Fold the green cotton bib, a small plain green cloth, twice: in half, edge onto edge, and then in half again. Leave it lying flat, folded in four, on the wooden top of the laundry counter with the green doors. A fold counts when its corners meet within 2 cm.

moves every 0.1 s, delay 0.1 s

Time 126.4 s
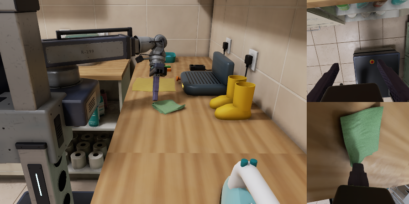C523 R499592473494585448533453418000e481539494 L328601562500600500600500499080e328539537

R500504501505501503500
R499504502505501503500
R498503503505500503500
R497503504504500503500
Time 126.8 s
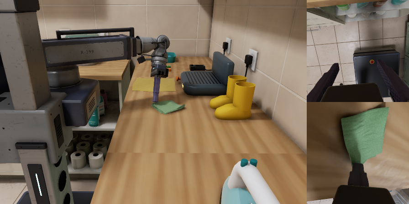C523 R499594474489588453534459415000e483539492 L328601562500600500600500499080e328539537

R497503504505500503500
R497503504506501503500
R498503503506501503500
hold
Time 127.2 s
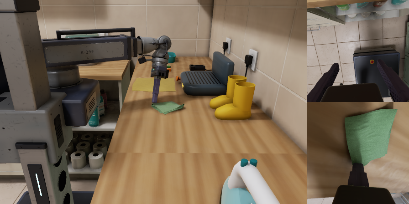C523 R498595475485590460534467412000e484539490 L328601562500600500600500499080e328539537

R499500501
hold
hold
hold
R499500500501500501500
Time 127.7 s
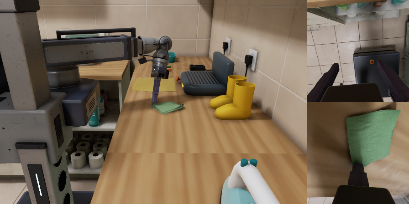C523 R498596476485591461535468412000e484539489 L328601562500600500600500499080e328539537

R498502501504499502500
R498503501506499503500
R498503502507500503500
R499503502507500503500
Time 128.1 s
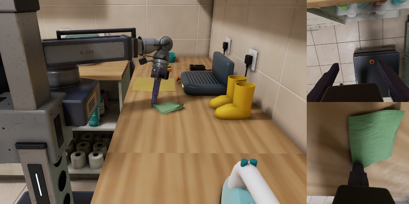C523 R497597476482593467536475410000e485539487 L328601562500600500600500499080e328539537

R499502502507500503500
R499502501506500502500
R499501501504500501500
R499500501503500501500
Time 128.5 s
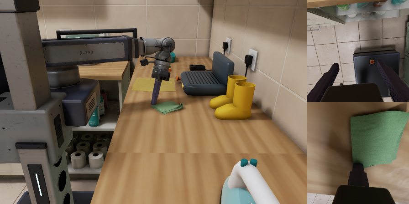C523 R497598476479594474537483409000e486539484 L328601562500600500600500499080e328539537

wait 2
R500499500
hold
R500499500499500499500
R500498500496500498500
